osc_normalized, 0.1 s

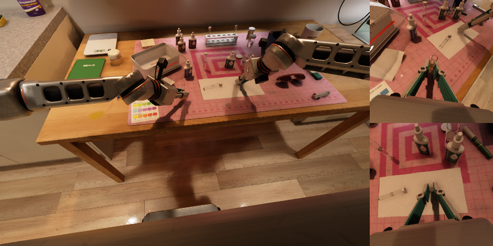R 692 -336 27, 53 5 -85, 9 -100 0, 14. L 634 -63 43, 49 -59 -64, -76 -64 0, 12. Camera 177 -9 503, 55 -7 -83, -13 -99 0

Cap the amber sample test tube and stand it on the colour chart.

[0.002, 0.001, 0.051, 0.000, 0.000, 0.000, 0.99, 0.000, 0.000, 0.010, 0.000, 0.000, 0.000, 0.99]
